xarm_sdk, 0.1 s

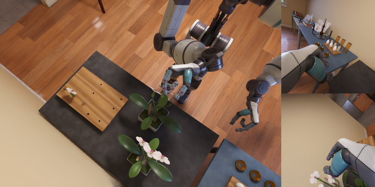R 543 26 507, 97 25 -4, 25 -97 1, 12, tips 22 35 153, 25 80 155, 9 54 93. L 341 426 134, 74 -27 -61, -35 -94 -1, 12, tips 21 -35 153, 23 -81 155, 9 -54 93. Base. Camera 786 57 1147, -26 -19 -95, -59 81 0
right.set_servo_cartesian([542.7, 26.4, 506.5, 168.3, -87.9, 26.0])
right.set_gripper_position(86)
right.move_thumb(21.7, 34.9, 152.9)
right.move_index(24.6, 80.3, 154.6)
right.move_middle(8.9, 54.5, 92.8)
left.set_servo_cartesian([340.9, 425.9, 133.6, -179.1, -52.1, -21.0])
left.set_gripper_position(85)
left.move_thumb(21.2, -35.0, 153.0)
left.move_index(23.4, -80.7, 154.8)
left.move_middle(8.8, -53.9, 93.2)
base.move(0.0, 0.0, 0.0)

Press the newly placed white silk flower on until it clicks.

right.set_servo_cartesian([544.1, 26.2, 497.5, 180.5, -87.6, 13.9])
right.set_gripper_position(91)
right.move_thumb(21.9, 34.9, 153.0)
right.move_index(23.0, 81.2, 154.5)
right.move_middle(8.9, 54.6, 92.3)
left.set_servo_cartesian([341.8, 425.9, 133.4, -179.1, -52.0, -21.0])
left.set_gripper_position(83)
left.move_thumb(21.0, -34.8, 153.0)
left.move_index(23.4, -80.6, 154.8)
left.move_middle(8.8, -54.0, 93.4)
base.move(0.0, 0.1, 0.0)
